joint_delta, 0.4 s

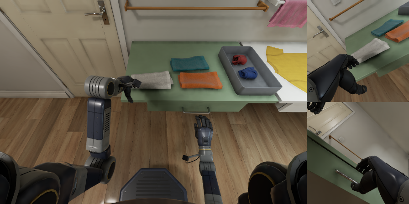R joints 15 -22 4 72 -21 59 18, 418 -244 736, 94 0 -35, 35 0 94, 43, tips 15 19 125, 21 76 125, 4 77 126, -13 78 122, -27 80 109. L joints -10 21 -1 115 3 -93 15, 488 102 905, 8 -21 -98, -100 0 -8, 72, tips 15 -3 125, 21 -91 126, 4 -91 125, -13 -91 122, -28 -92 108. Torso joints 530. Base. Head 0 55. Camera 104 0 1381, 57 0 -82, 0 -100 0

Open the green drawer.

R505602496346523612469494t500503500i500497500m500498500r500497500l500497500 L500499500500500500500501t500500500i500500500m500500500r500500500l500500500 B500500500
